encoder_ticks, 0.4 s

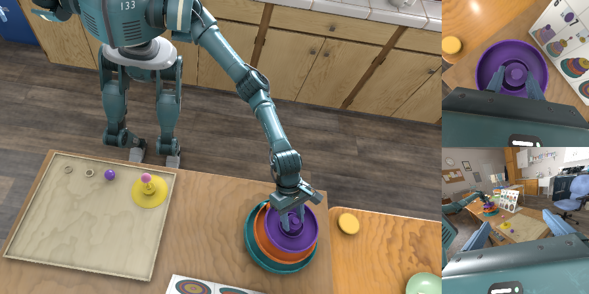R joints 110 138 -86 141 -23 49 -61, 269 -307 1204, 69 72 -7, 72 -69 9, 110. L joints 58 52 -29 49 -140 69 21, 602 639 961, 45 34 -82, 60 -80 0, 43. Torso joints 401. Base. Camera 881 375 1790, -51 2 -86, -13 99 10
3295,3615,1068,3649,1790,2606,1352,110,2708,2636,1721,2608,453,2832,2287,43,401,0,0,2048

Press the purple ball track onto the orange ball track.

3295,3615,1068,3649,1791,2607,1351,110,2695,2634,1721,2605,455,2817,2290,33,401,0,0,2048
